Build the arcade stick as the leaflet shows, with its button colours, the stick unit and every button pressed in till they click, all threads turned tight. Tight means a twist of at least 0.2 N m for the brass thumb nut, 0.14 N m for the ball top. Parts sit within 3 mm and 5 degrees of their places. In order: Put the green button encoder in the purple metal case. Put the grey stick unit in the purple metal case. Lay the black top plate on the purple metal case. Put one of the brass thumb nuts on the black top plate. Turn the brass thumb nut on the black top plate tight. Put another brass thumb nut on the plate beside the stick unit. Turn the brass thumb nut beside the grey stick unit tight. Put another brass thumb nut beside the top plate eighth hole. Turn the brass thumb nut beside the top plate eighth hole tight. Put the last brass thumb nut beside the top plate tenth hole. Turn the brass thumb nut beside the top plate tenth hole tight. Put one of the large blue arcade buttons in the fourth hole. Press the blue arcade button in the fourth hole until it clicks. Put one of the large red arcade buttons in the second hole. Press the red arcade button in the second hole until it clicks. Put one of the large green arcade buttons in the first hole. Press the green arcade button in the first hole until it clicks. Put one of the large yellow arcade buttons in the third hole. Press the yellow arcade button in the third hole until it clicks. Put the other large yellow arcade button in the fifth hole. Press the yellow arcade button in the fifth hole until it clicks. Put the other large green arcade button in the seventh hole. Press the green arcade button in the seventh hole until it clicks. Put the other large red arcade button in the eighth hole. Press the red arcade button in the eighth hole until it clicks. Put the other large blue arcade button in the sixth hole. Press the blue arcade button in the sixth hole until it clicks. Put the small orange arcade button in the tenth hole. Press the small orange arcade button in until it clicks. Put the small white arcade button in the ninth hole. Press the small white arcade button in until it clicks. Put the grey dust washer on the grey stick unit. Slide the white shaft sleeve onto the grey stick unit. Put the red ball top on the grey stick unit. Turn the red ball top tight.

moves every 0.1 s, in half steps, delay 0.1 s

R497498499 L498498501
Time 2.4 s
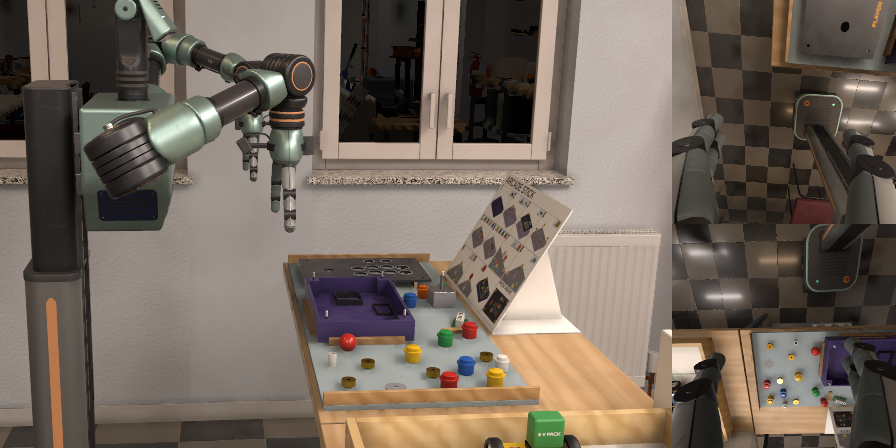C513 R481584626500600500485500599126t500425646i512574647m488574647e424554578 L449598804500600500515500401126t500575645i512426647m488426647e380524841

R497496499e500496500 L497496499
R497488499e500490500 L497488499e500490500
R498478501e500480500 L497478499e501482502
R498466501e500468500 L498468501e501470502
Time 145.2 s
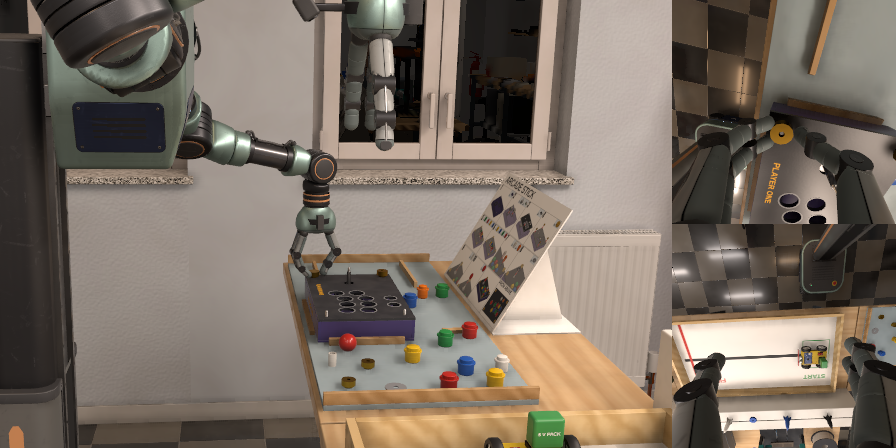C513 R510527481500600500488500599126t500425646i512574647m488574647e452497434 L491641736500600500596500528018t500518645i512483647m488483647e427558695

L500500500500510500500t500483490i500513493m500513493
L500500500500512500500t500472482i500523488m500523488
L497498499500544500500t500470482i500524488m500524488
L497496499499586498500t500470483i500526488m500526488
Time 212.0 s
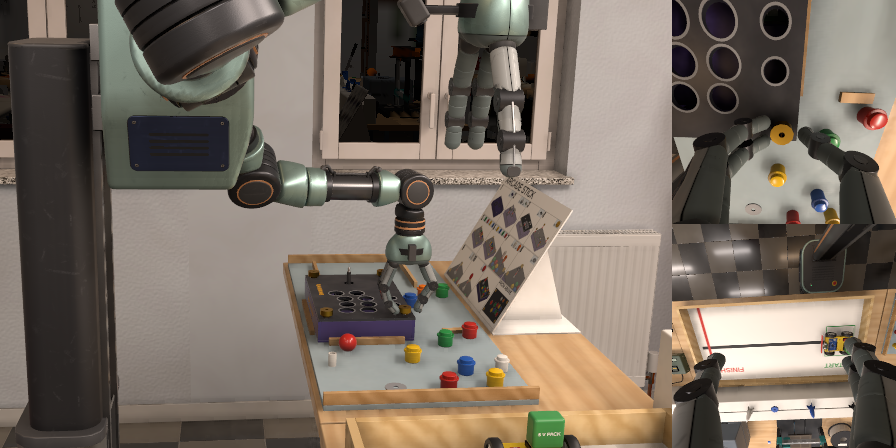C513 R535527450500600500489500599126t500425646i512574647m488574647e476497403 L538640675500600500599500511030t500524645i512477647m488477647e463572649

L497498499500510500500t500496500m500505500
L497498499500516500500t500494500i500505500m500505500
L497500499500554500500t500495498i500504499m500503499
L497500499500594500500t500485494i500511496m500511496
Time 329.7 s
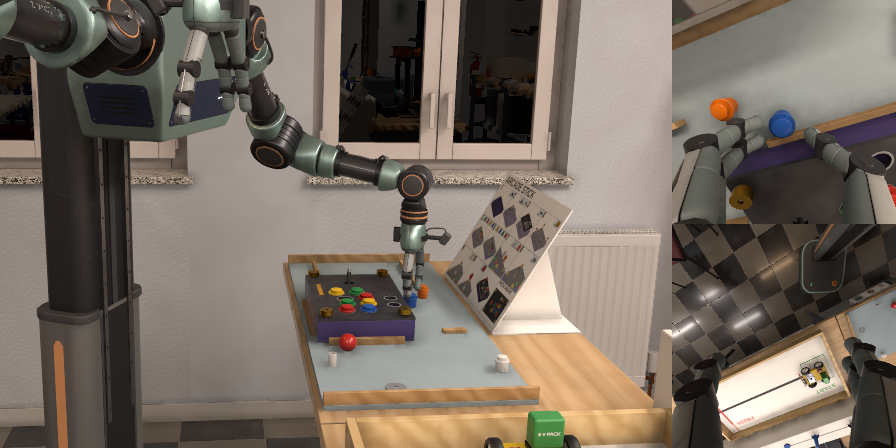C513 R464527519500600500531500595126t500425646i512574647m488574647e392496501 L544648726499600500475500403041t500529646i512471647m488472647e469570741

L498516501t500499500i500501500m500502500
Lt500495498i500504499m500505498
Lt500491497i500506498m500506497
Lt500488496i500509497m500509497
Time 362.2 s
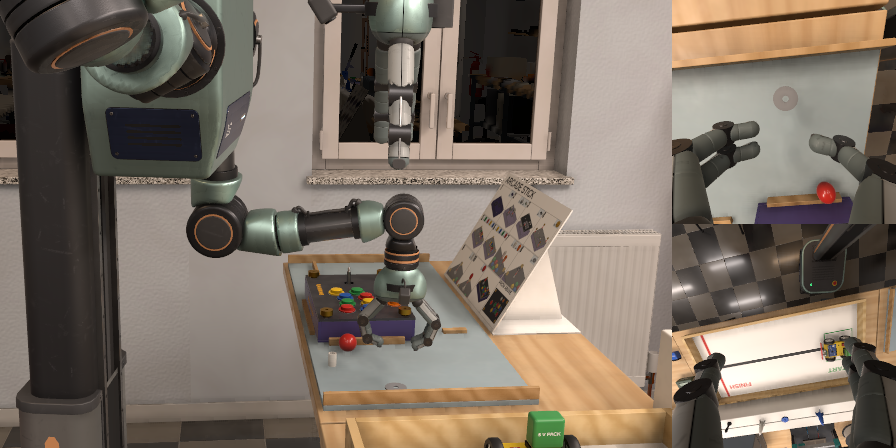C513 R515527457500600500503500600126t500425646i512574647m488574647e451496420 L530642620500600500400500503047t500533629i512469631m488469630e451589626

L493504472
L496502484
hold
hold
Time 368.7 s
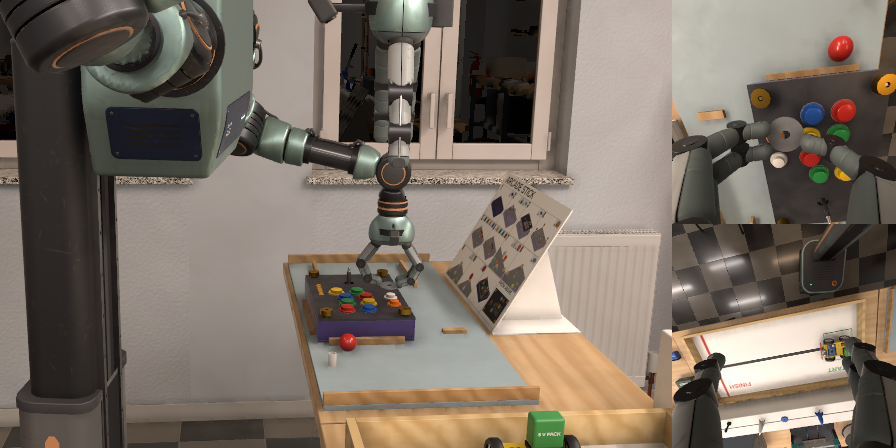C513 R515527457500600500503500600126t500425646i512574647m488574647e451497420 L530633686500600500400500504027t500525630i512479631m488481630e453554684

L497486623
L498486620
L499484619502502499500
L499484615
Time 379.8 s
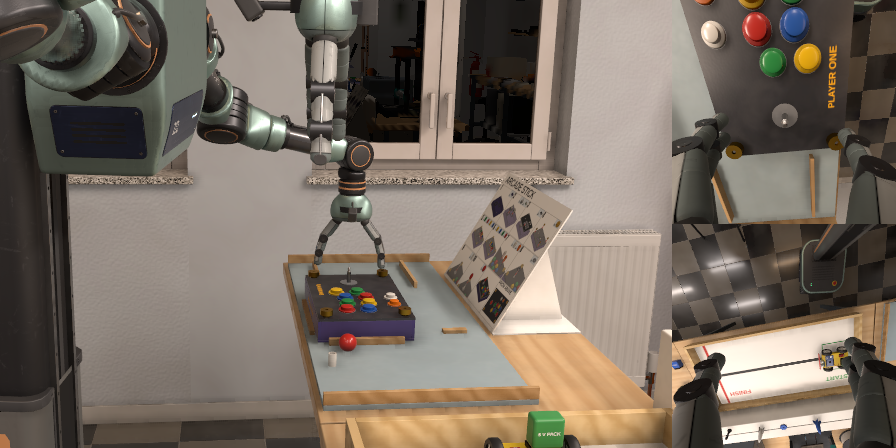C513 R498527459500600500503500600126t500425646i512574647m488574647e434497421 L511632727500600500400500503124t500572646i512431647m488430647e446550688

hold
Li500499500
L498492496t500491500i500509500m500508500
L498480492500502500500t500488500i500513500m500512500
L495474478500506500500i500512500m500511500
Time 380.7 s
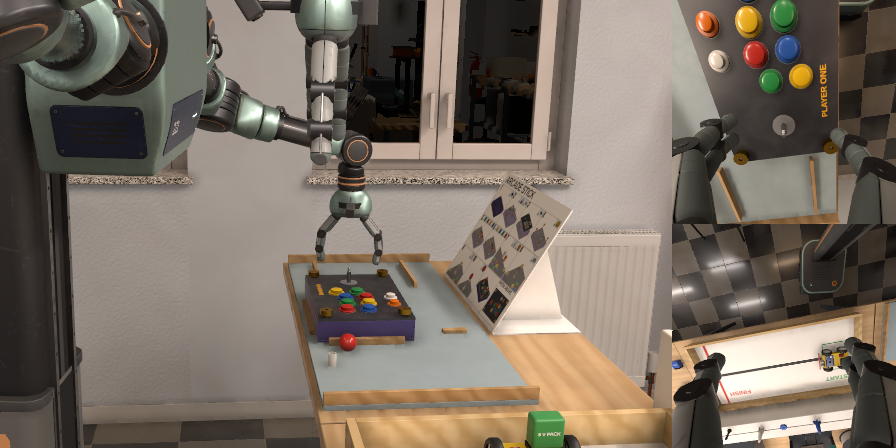C513 R498527459500600500503500600126t500425646i512574647m488574647e434497421 L510628720500600501400500510099t500560646i512444646m488444647e440544692

L487508411498522501500t500493500i500512500m500512500
L488508408498522501500t500492500i500512500m500512500
L489508406498522501500t500492500i500512500m500512500
L487508407500522500500t500491500i500512500m500512500
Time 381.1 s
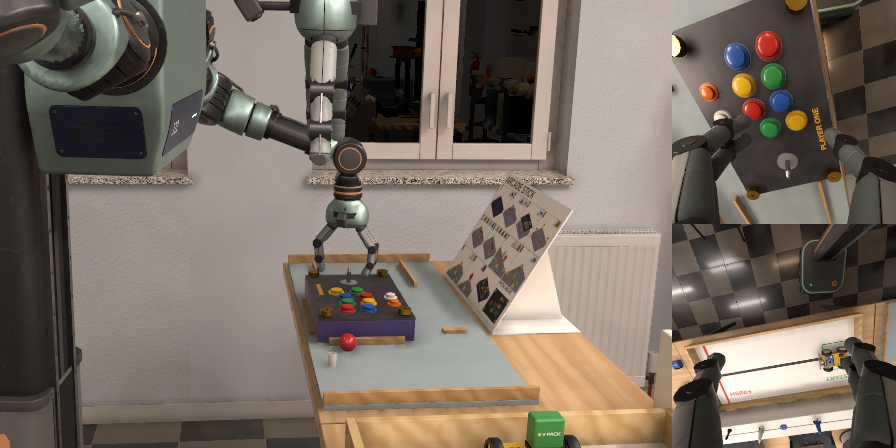C513 R498527459500600500503500600126t500425646i512574647m488574647e434496421 L508630702500600500403500524077t500552646i512458647m488458647e435541693

L487508407500522500500t500491500i500512500m500512500
L488508408500522500500t500491500i500505500m500506500
L487508407497522499500t500490500i500505500m500505500
L488508408498522501500t500488500i500503500m500504500
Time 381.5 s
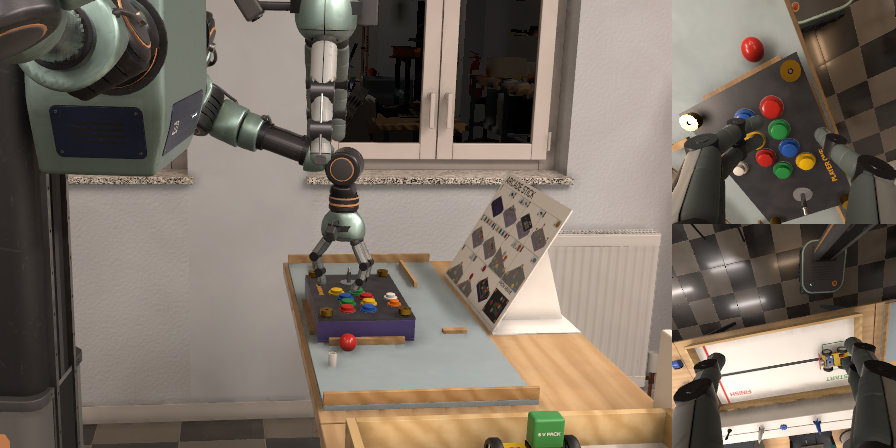C513 R498527459500600500503500600126t500425646i512574647m488574647e434496421 L506632683500600501408500539054t500542646i512471647m488470647e431547690

L488510408500522500500t500488500i500503500
L490510407500520500500t500492498i500508498m500508498
L488512408500520500500t500497499i500501500m500501500
L488516413500520500500t500498500
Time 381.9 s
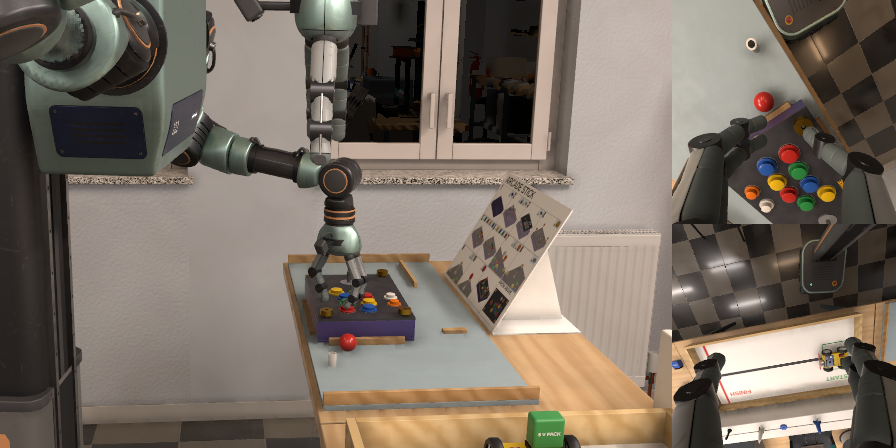C513 R498527459500600500503500600126t500425646i512574647m488574647e434496421 L504634664500600500415500553037t500529646i512475646m488475647e427562680

L489518422500520500500
L492518431500516500500
L492518440500514500500
L493516454500512500500
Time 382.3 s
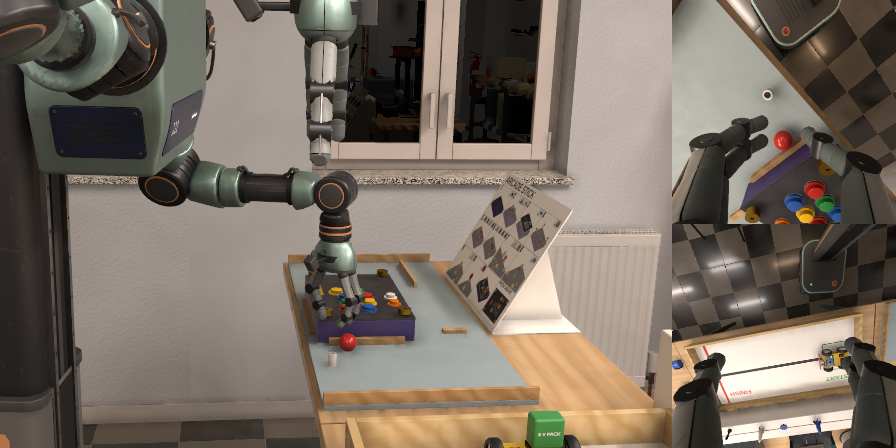C513 R498527458500600500503500600126t500425646i512574647m488574647e434496421 L502638647500600500423500564035t500527646i512475647m488475647e424576662

L492512465500510500500
L495506478
L497502490
hold
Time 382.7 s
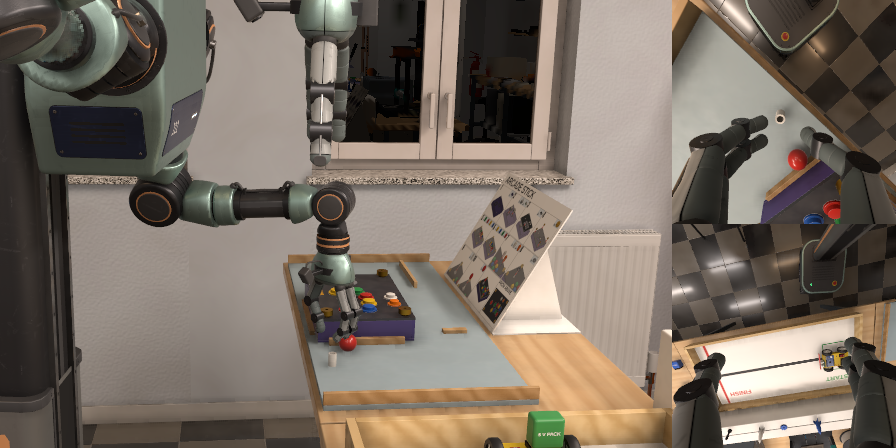C513 R498527458500600500503500600126t500425646i512574647m488574647e434496421 L501641639500600501427500569035t500527646i512475647m488475647e422582651

hold
hold
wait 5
L497500504
hold
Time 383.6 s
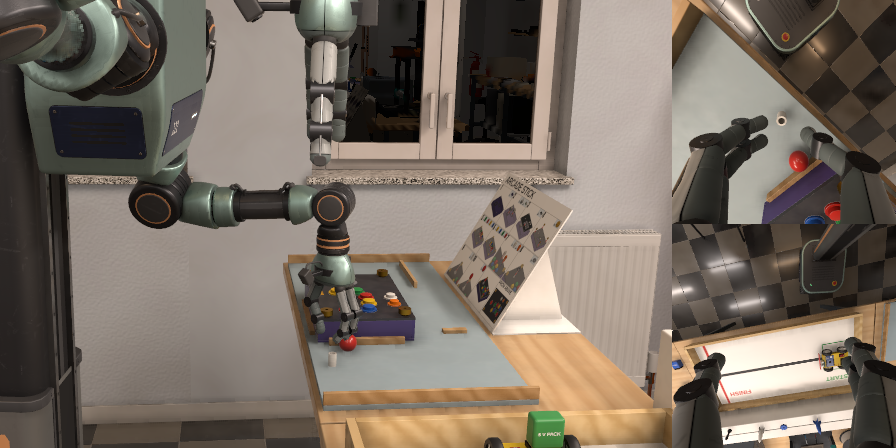C513 R498527458500600500503500600126t500425646i512574647m488574647e434496421 L501641639500600501427500568035t500527646i512475647m488475647e422582650

hold
hold
L499518503498500501500t500495500i500505500m500505500
L499536503
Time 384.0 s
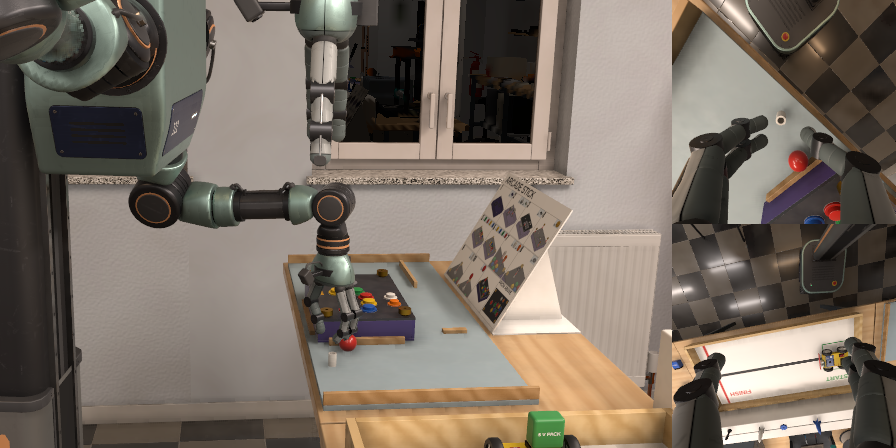C513 R498527458500600500503500600126t500425646i512574647m488574647e434496421 L501641639500600501427500568035t500527646i512475647m488475647e422582650

L499548503t500494500i500505500m500505500
L498544501t500494500i500505500m500505500
L498532501t500495500i500505500m500505500
L498516501t500495500i500505500m500505500
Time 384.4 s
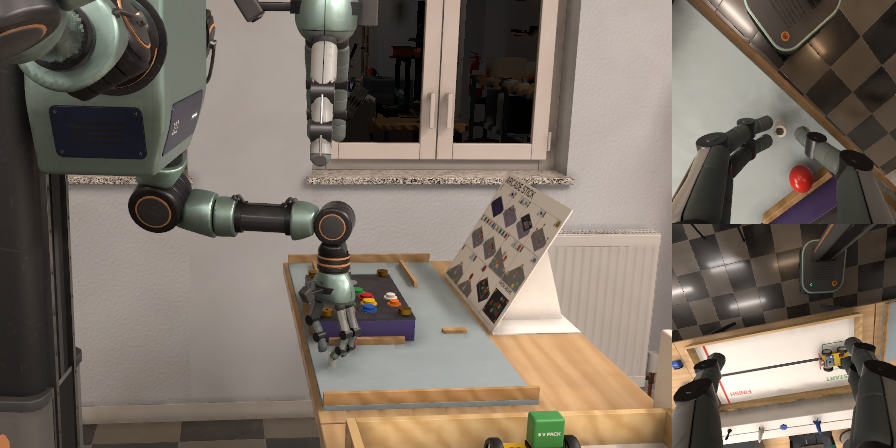C513 R498527458500600500503500600126t500425646i512574647m488574647e434496421 L501650639499600500427500568022t500520646i512481647m488481647e423584647

Lt500495500i500505500m500505500
Lt500495500i500505500m500505500
Lt500495500i500505500m500505500
L498500501t500495500i500505500m500505500
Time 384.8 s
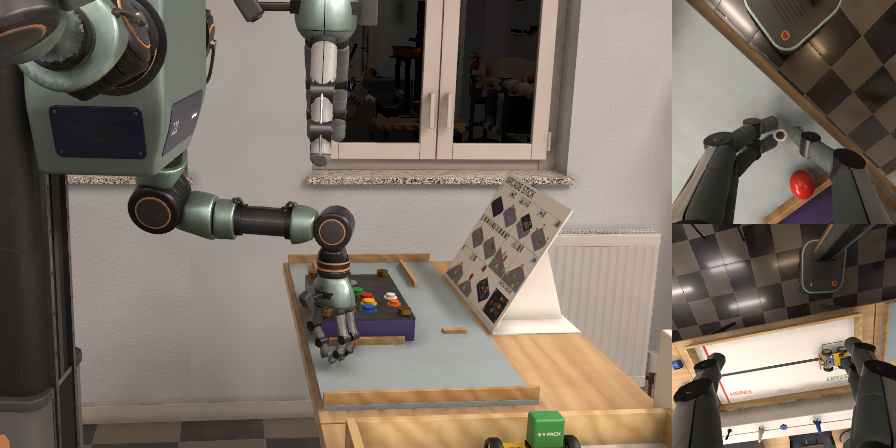C513 R498527458500600500503500600126t500425646i512574647m488574647e434496421 L501652640500600500427500568010t500514646i512486647m488486647e423584646

Lt500495500i500505500m500506500
Lt500498499i500501499m500502499
Lt500495497i500503498m500503498
Lt500492496i500505497m500505497
Lt500491496i500506497m500506497
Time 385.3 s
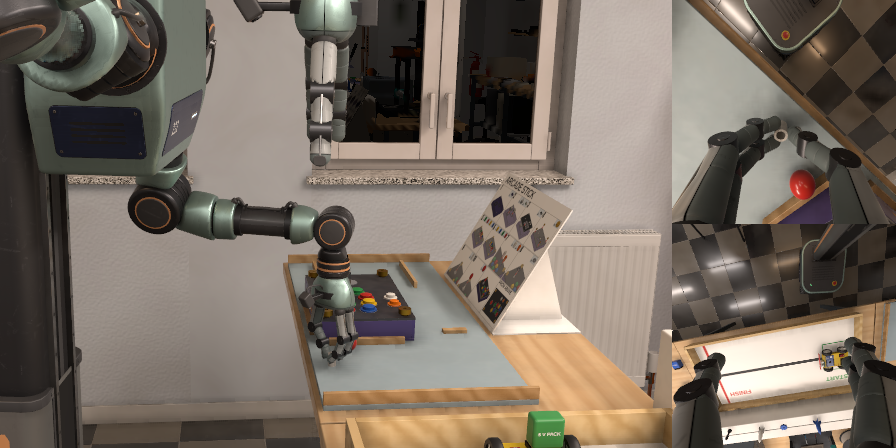C513 R498527458500600500503500600126t500425646i512574647m488574647e434496421 L501652639500600500427500568006t500511646i512489647m488489647e423584646

Li500506498
L496496502m500506498
L498478508499500498500
L499460519
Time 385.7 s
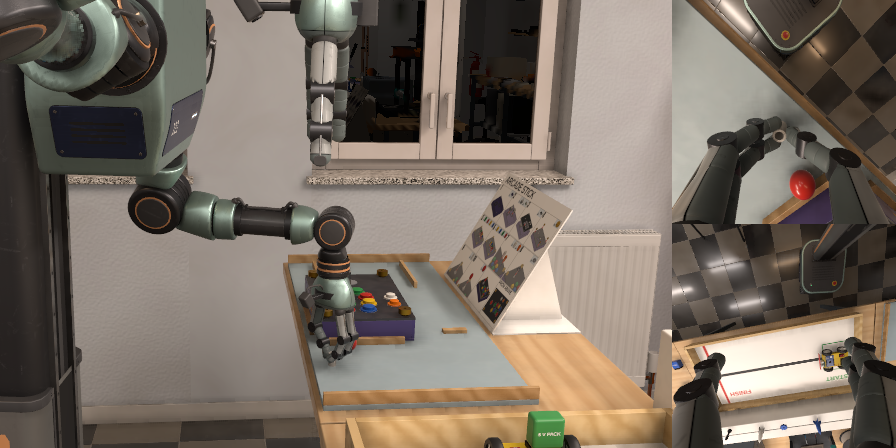C513 R498527458500600500503500600126t500425646i512574647m488574647e434496421 L501652639500600500427500568003t500510645i512489646m488490646e423584646

L503444539
L505440563
L509438586
L510438602
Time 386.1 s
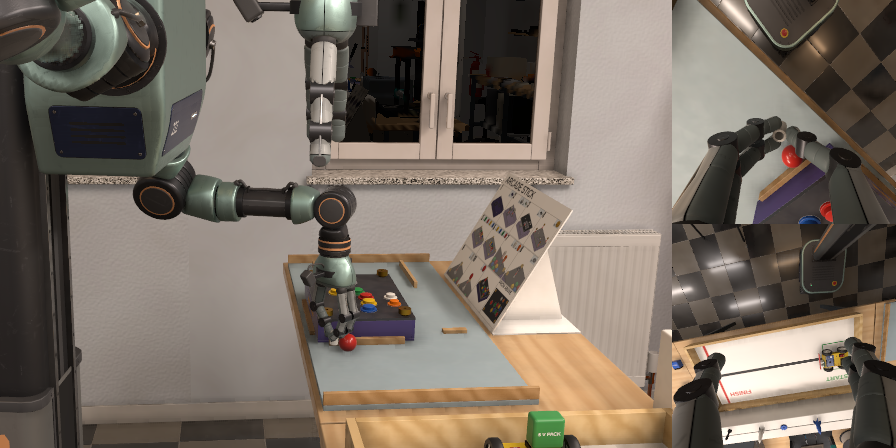C513 R498528458500600500503500600126t500425646i512574647m488574647e434496421 L502642647500600500427500568003t500510645i512489646m488490646e424578659

L512450612
L512468617
L513478623
L514482620
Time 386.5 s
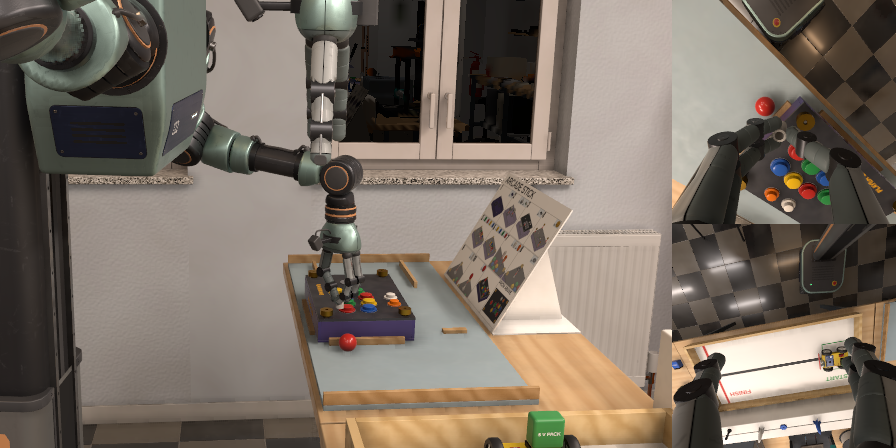C513 R498527459500600500503500600126t500425646i512574647m488574647e434497421 L505632669500600500427500568003t500510645i512489646m488490646e429556684

L514486620
L512488621
L514486625
L513486623
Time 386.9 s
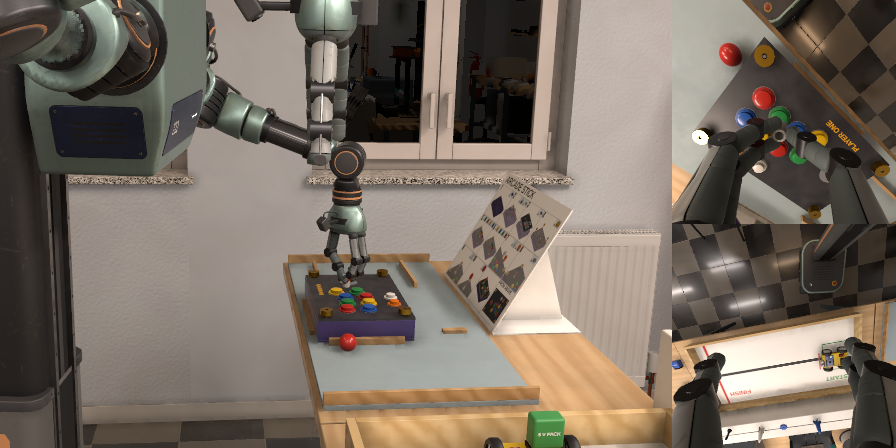C513 R498527459500600500503500600126t500425646i512574647m488574647e434497421 L508629693500600499427501568003t500510645i512489646m488490646e434542693

L514490616
L511492603
L509496586
L506500570
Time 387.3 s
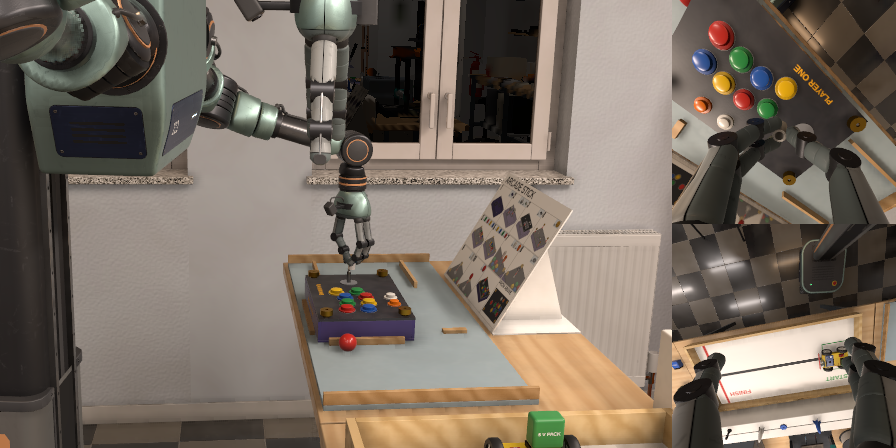C513 R498527459500600500503500600126t500425646i512574647m488574647e434497421 L511627717500600499427501568003t500510645i512489646m488490646e440544692

L503504551
L502506533
L501504518
hold
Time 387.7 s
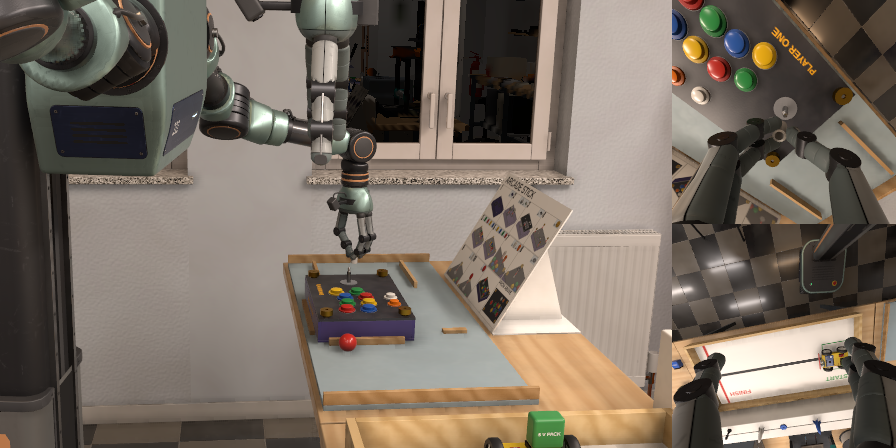C513 R498527459500600500503500600126t500425646i512574647m488574647e434497421 L512628729500600499427501568003t500510645i512489646m488490646e447548689

hold
hold
L497498499
hold
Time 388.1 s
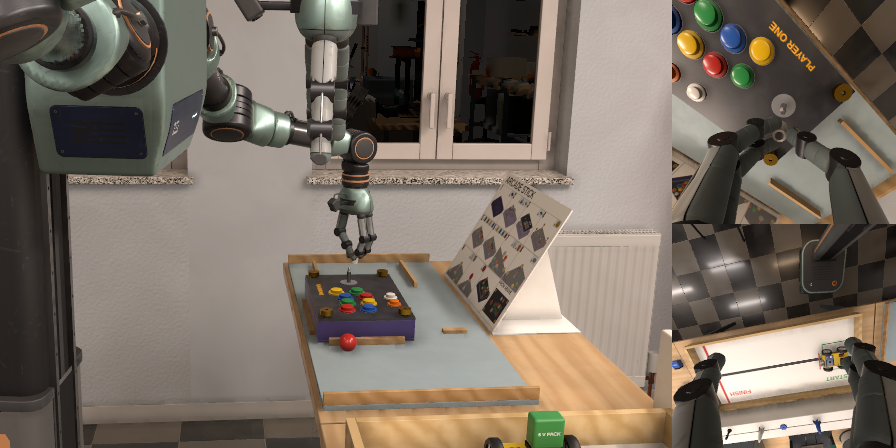C513 R498527459500600500503500600126t500425646i512574647m488574647e434497421 L513628730500600499427501569003t500510645i512489646m488490646e448549688

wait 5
L498496496
hold
hold
hold
L486498492
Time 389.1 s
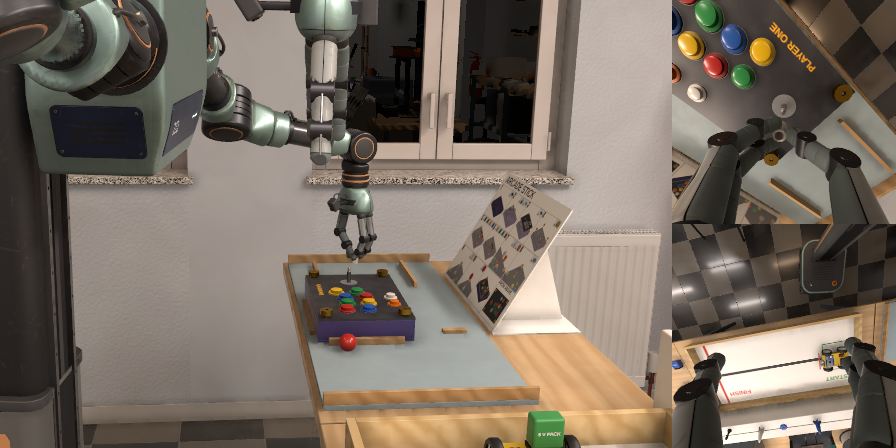C513 R498527459500600500503500600126t500425646i512574647m488574647e434497421 L513628729500600499427500569003t500510645i512489646m488490646e448549688

L477500483
L480502484
L491502491
L496504497
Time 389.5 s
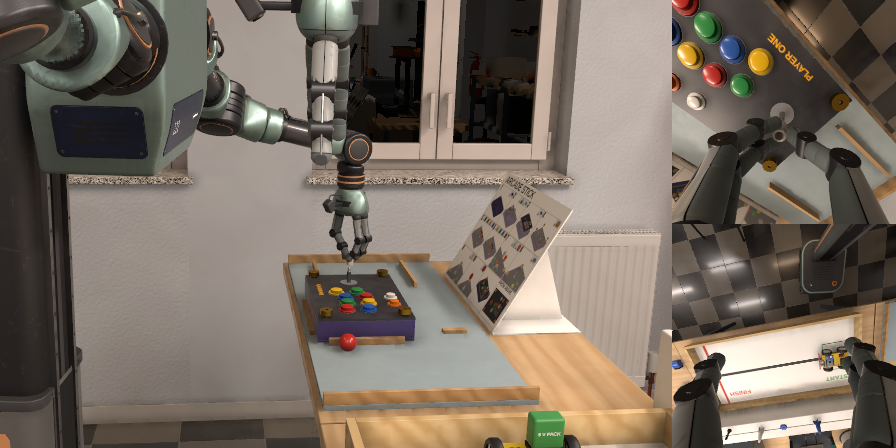C513 R498527459500600500503500600126t500425646i512574647m488574647e434497421 L510629727500600500427500569003t500510645i512489646m488490646e443546690

L499508498
L499508498
L497508499
L496508500
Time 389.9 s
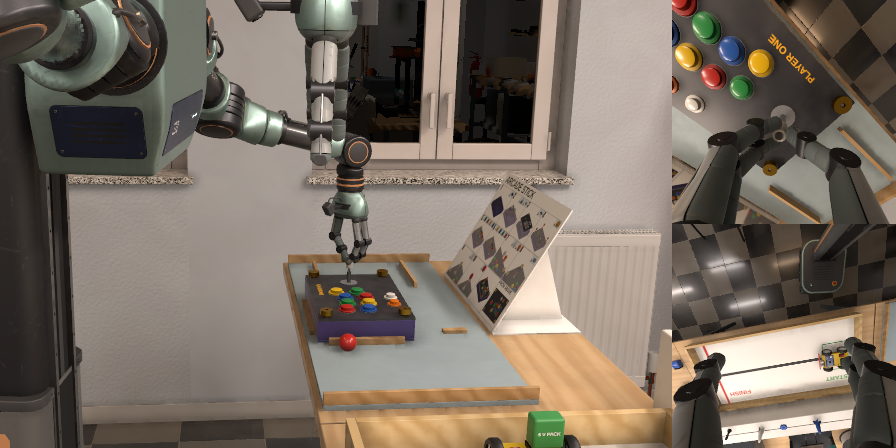C513 R498527459499600500503500600126t500425646i512574647m488574647e434496421 L510630727500600499427501568003t500510645i512489646m488490646e444548690

L497510499
L499512498
L499512498
hold
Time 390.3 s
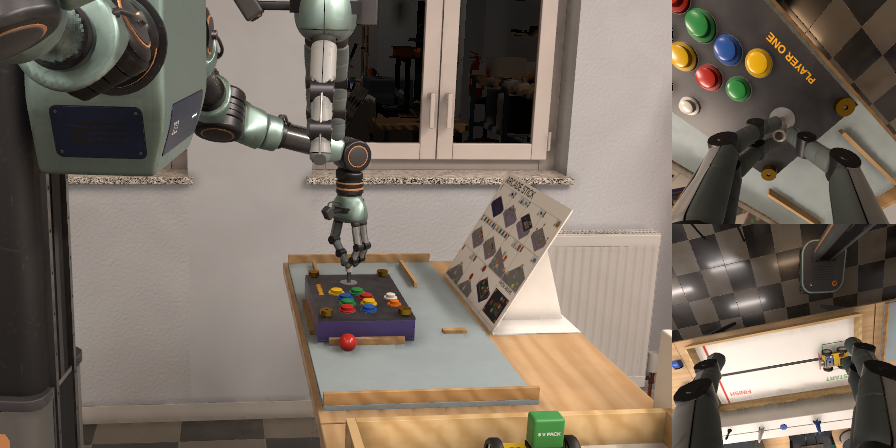C513 R498527459500600500503500600126t500425646i512574647m488574647e434497421 L510633727500600499427501568003t500510645i512489646m488490646e444549688

L497502499
hold
L497498499
hold
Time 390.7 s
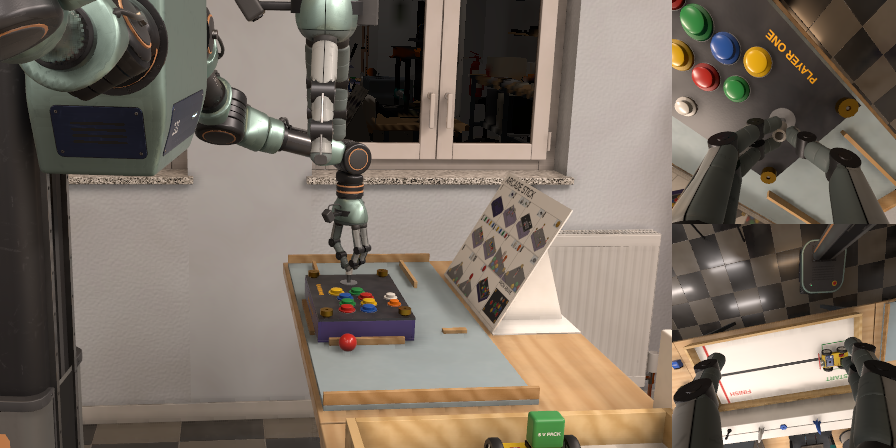C513 R498527459500600500503500600126t500425646i512574647m488574647e434497421 L510634727500600499427500568003t500510645i512489646m488490646e445550688

hold
L499506498
L499514498
L499518498
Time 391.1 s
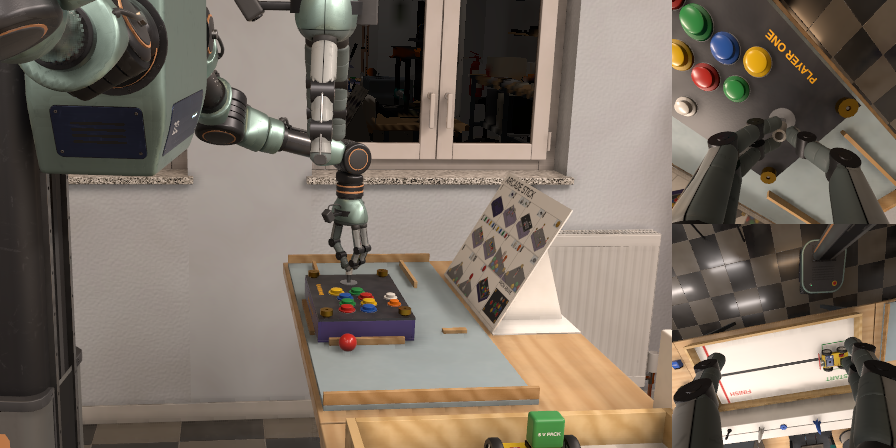C513 R498527459500600500503500600126t500425646i512574647m488574647e434497421 L510634727500600500427500569003t500510645i512489646m488490646e445551688

L499516498
L499512498
L499506498
hold
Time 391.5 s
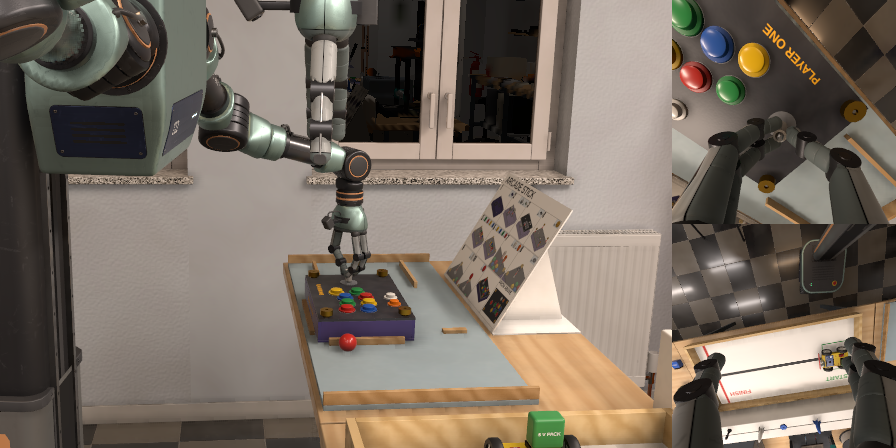C513 R498527459500600500503500600126t500425646i512574647m488574647e434497421 L510638727500600499427500568003t500510645i512490646m488490646e447553686

hold
hold
Lt500496498i500502499m500502499
Lt500509500i500490500m500490500
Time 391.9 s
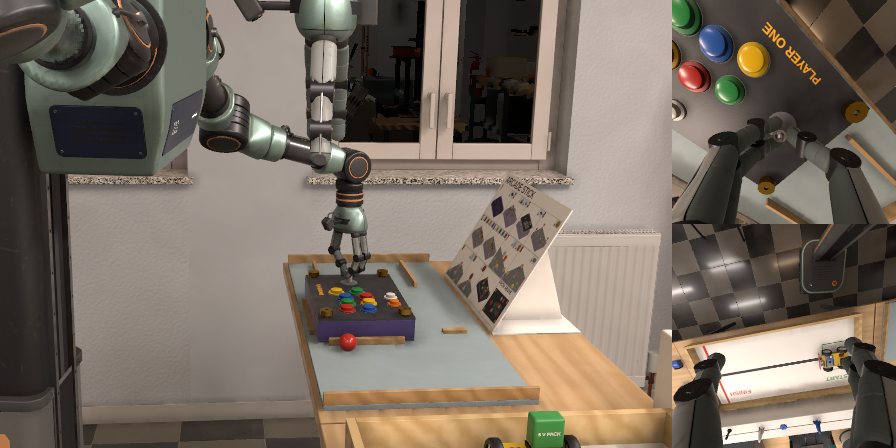C513 R498527459500600500503500600126t500425646i512574647m488574647e434497421 L510638727500600499427501568003t500510645i512490646m488490646e447553686

Lt500524501i500477501m500477501
Lt500528501i500473501m500476501
Lm500479500
hold
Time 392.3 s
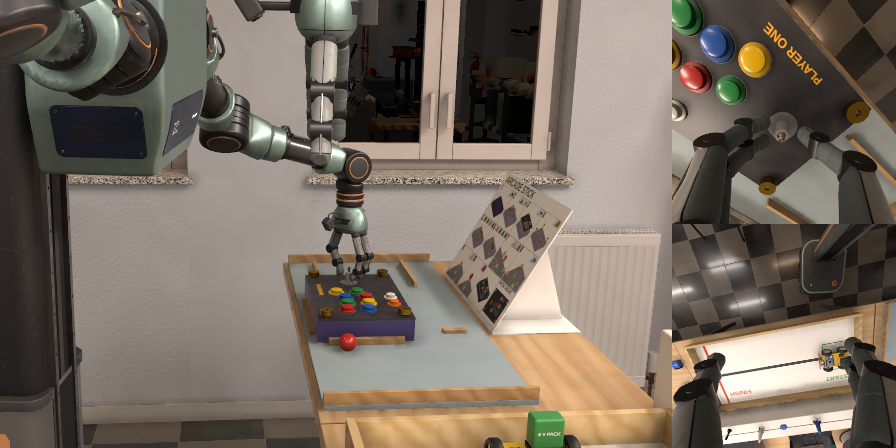C513 R498527459500600500503500600126t500425646i512574647m488574647e434496421 L510638727500600499427501569039t500529646i512473647m488473647e447553686

hold
Lm500498500
hold
L497496499
hold
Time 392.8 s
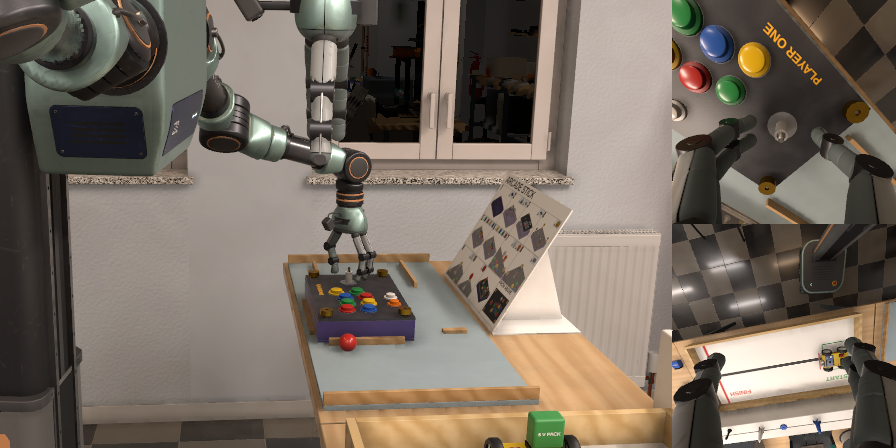C513 R498527459500600500503500600126t500425646i512574647m488574647e434497421 L510638727500600499427501569060t500539646i512462647m488462647e447553686

L497496499
L499486498
L498466496
L498454476502494499500
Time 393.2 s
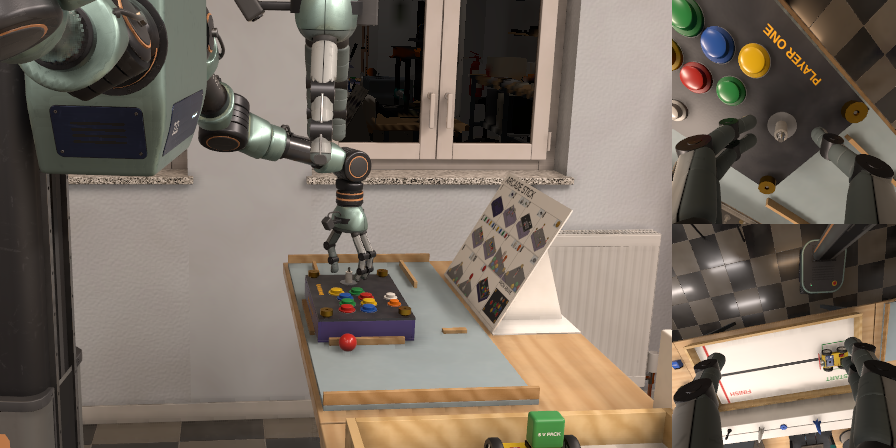C513 R498527459500600500503500600126t500425646i512574647m488574647e434497421 L510638727500600499427500568060t500539646i512462647m488462647e446553686

L495458446502482499500
L496474413500474500500
L494490389498466501500
L495504379497462499500
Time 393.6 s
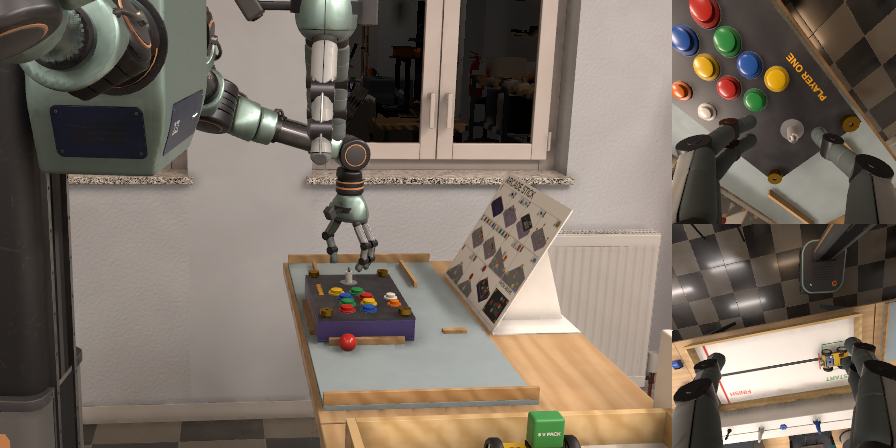C513 R498527459500600500503500600126t500425646i512574647m488574647e434497421 L509630717500600501420500561060t500539646i512462647m488462647e439545691

L496508377497462499500
L497510374498462501500
L497512374500460500500
L496510377500460500500
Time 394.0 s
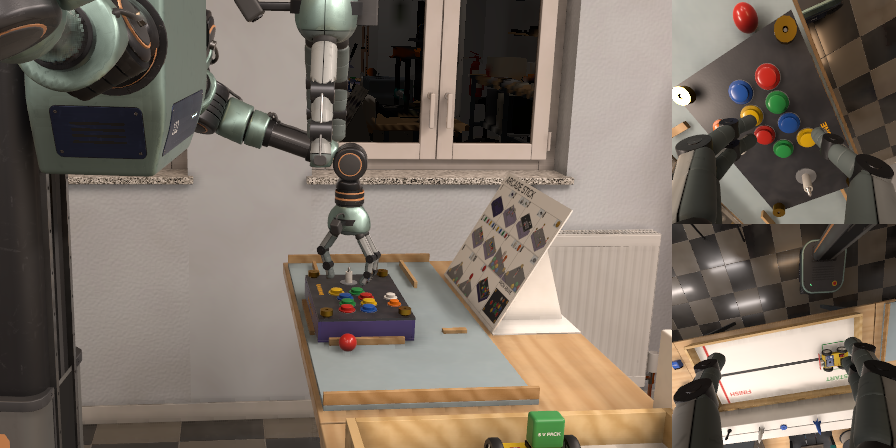C513 R498527459499600500503500600126t500425646i512574647m488574647e434496421 L509632692500600500408500538060t500539646i512462647m488462647e434547690

L496510381499462498500
L496512390497466499500
L496518406498470501500
L497526433500478500500
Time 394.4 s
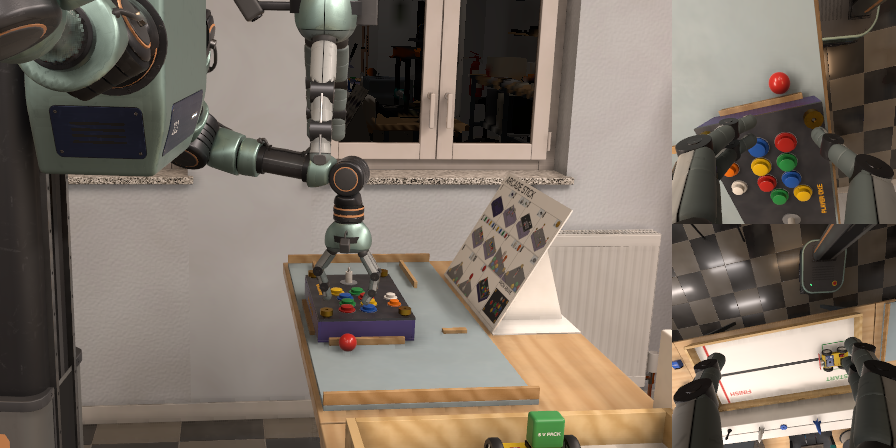C513 R498527459500600500503500600126t500425646i512574647m488574647e434496421 L509634668501600500401501512060t500539646i512462647m488462647e430563679

L498534460500488500500
L498530485500496500500
hold
hold
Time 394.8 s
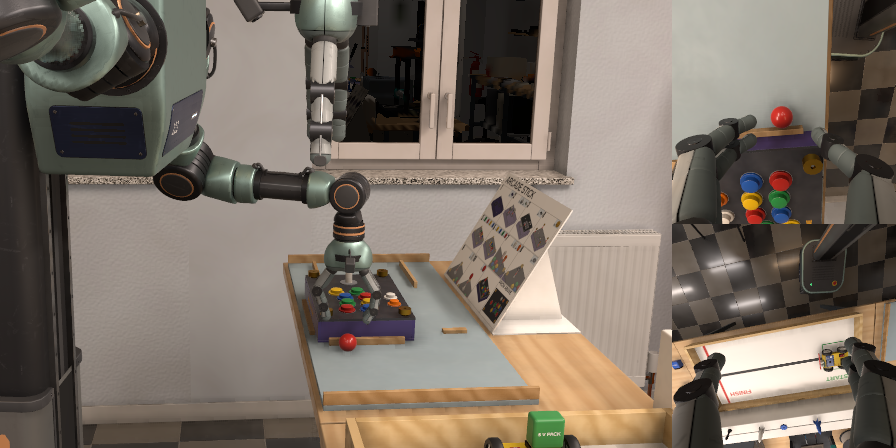C513 R498527458500600500503500600126t500425646i512574647m488574647e434496421 L508640658500600500400500502060t500539646i512462647m488462647e430573667

hold
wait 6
L498500501
L499500503
hold
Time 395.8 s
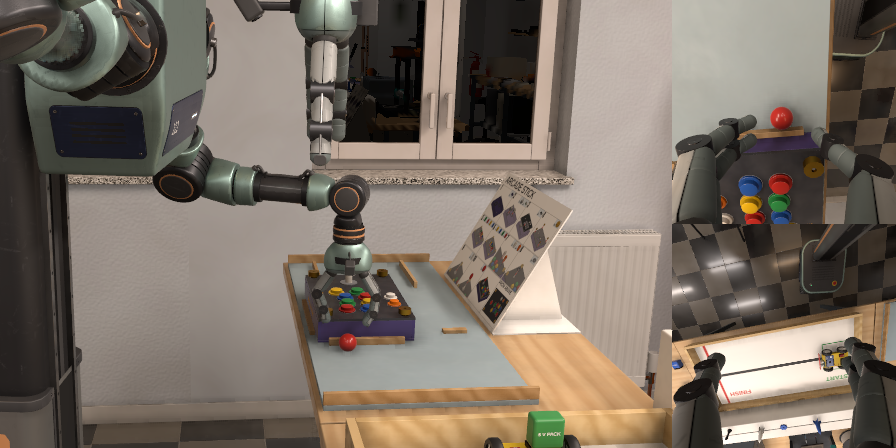C513 R498527459500600500503500600126t500425646i512574647m488574647e434496421 L508641658500600500400500502060t500539646i512462647m488462647e430574667

hold
hold
L498518501t500491500i500509500m500508500
L499536503498500501500t500488500i500512500m500512500
L498550501t500488500i500512500m500512500
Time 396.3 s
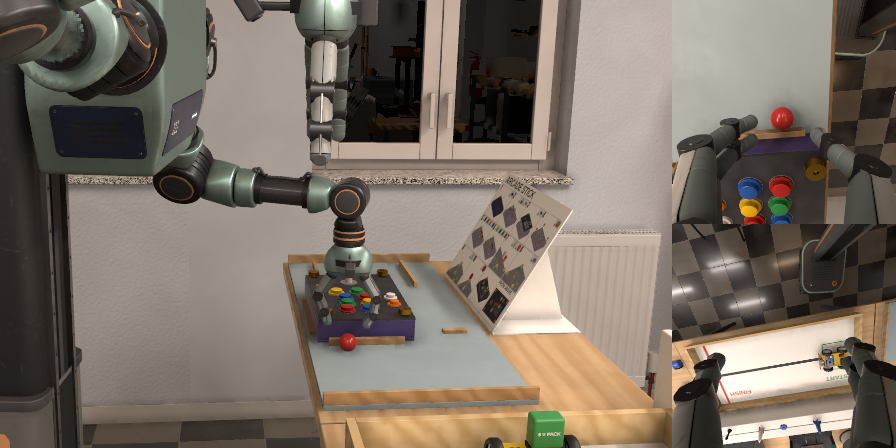C513 R498527459500600500503500600126t500425646i512574647m488574647e434496421 L509643659500600500400500502053t500536646i512466647m488465647e430574666

L498548501t500487500i500513500m500512500
L498538501i500508500
L498522501t500495498i500504499m500504499
Lt500492497i500506498m500506498
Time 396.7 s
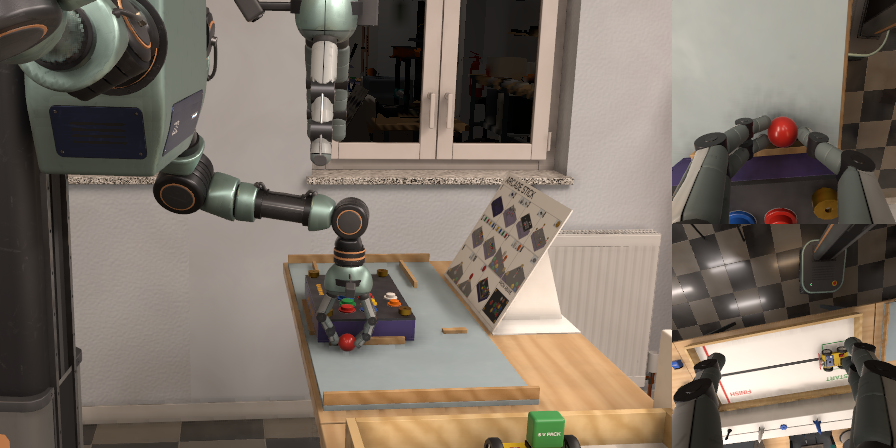C513 R498527458500600500503500600126t500425646i512574647m488574647e434496421 L509652659500600499400500502028t500523646i512478647m488477647e431578661

Lt500488495i500509497m500509497
Lt500489497m500508498
L498500501
hold
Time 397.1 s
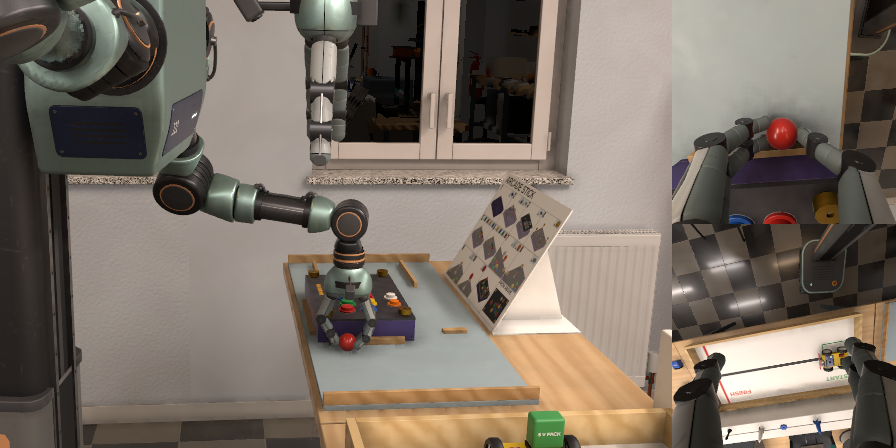C513 R498527458500600500503500600126t500425646i512574647m488574647e434496421 L509653659500600500400500502026t500521645i512478646m488478646e431578661

hold
hold
L498478501
L498454501500498500500
L498426505502492499500
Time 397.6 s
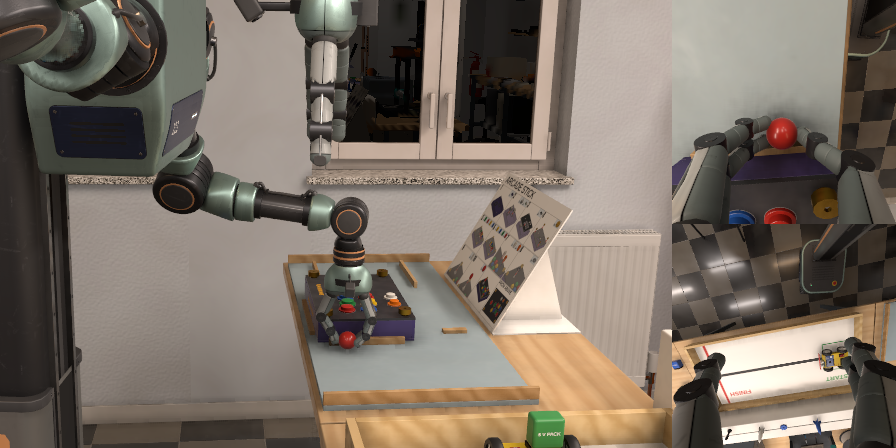C513 R498527458500600500503500600126t500425646i512574647m488574647e434497421 L509650659500600500400500502026t500521645i512478646m488478646e431578661

L499416514500478500500
L500424537500446500500
L501448559500412500500
L500472571500394500500
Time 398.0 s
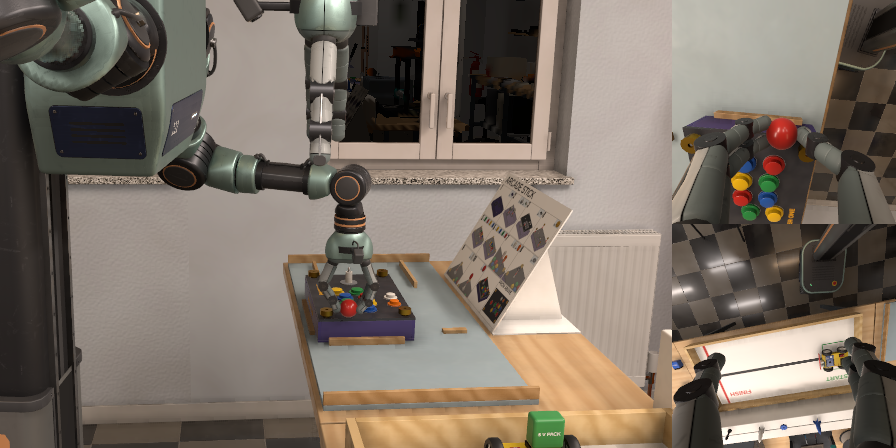C513 R498527458500600500503500600126t500425646i512574647m488574647e434496421 L509635663500600501403500476026t500521645i512478646m488478646e430569673

L502484574499388498500
L502490574499386498500
L501490572500390500500
L500490571500390500500
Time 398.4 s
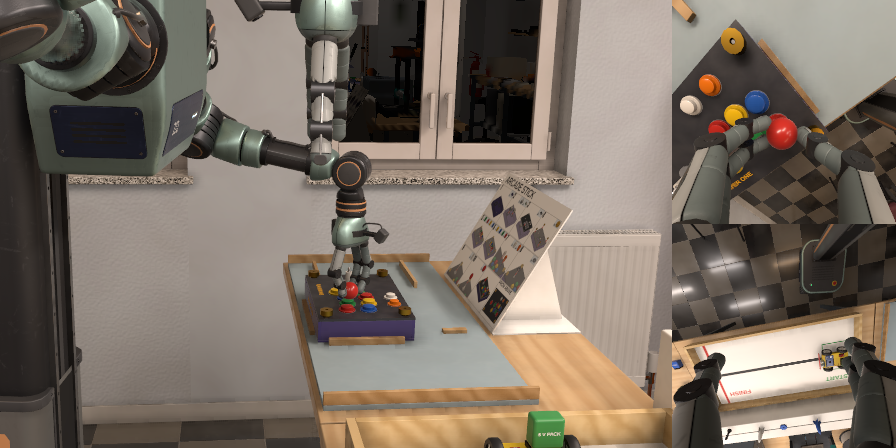C513 R498527459500600500503500600126t500425646i512574647m488574647e434497421 L510632679500600500449500414026t500521645i512478646m488478646e432556684

L502490570499390498500
L502492570499388498500
L501492572500388500500
L500492571500390500500
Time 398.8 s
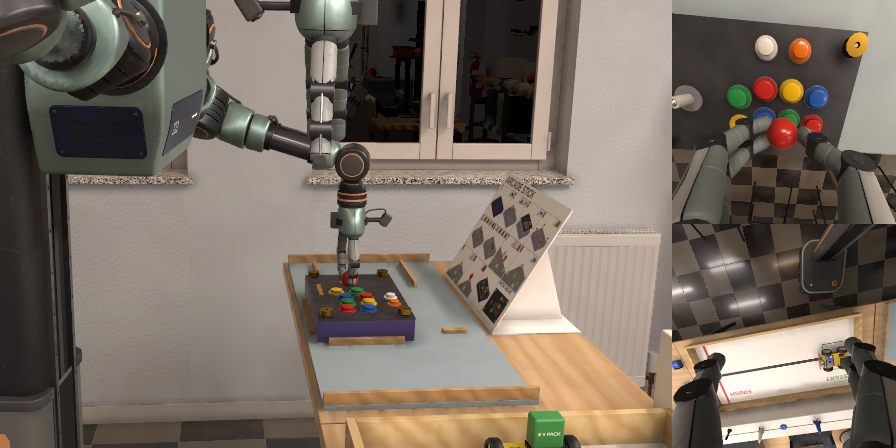C513 R498527459500600500503500600126t500425646i512574647m488574647e434497421 L510631693500600500525500403026t500521645i512478646m488478646e434548690

L503490571502390499500
L501490572502388499500
L501490572502388499500
L501492568500394500500
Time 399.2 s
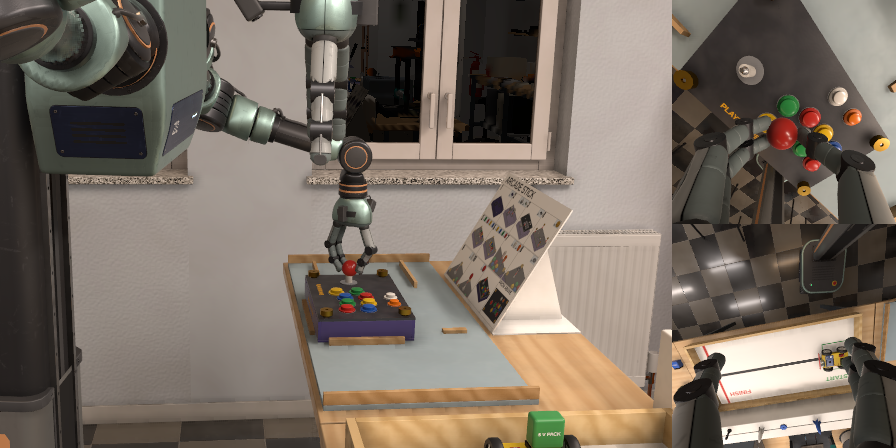C513 R498527459500600500503500600126t500425646i512574647m488574647e434497421 L511629708500600500586500449026t500521645i512478646m488478646e437544691

L501494564500400500500
L500498550500418500500
L500502537502440499500
L499502519502468499500
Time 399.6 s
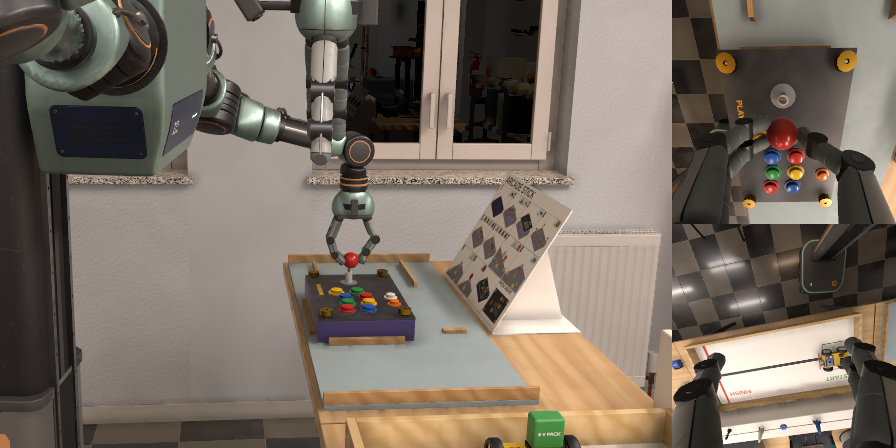C513 R498527459500600500503500600126t500425646i512574647m488574647e434497421 L512629720500600500599500511026t500521645i512478646m488478646e441546691

hold
hold
L497498499500500500500
hold
